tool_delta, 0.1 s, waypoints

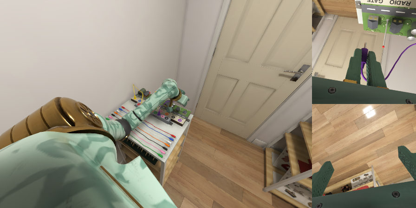R 449 201 -227, 0 100 0, -64 0 77, 110. L 170 465 523, 52 77 36, -65 9 75, 10. Base. Head 50 42. Camera 621, 0 67 74, 100 0 0

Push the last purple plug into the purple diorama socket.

R500500500500500500500 L565496536497495510490 B500500500 E498500
